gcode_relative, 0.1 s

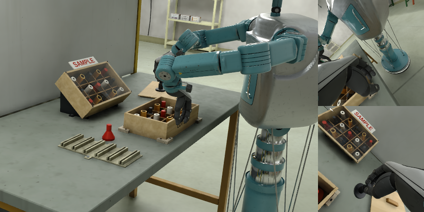R 488 -174 136, 1 -1 -100, 87 -50 1, 6, tips 15 36 124, 24 57 125, 6 58 125. L 439 303 111, 0 5 -100, 53 85 4, 24, tips 15 -27 124, 24 -66 125, 6 -66 125. Base. Camera 613 1779 628, -6 -95 -30, -100 4 8

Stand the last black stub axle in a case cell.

T1 G91 G1 X-9.0 Y21.9 Z3.1 A0.0 B0.0 C0.0 S0.0
T2 G91 G1 X0.0 Y0.0 Z0.0 A0.0 B0.0 C0.0 S24.2
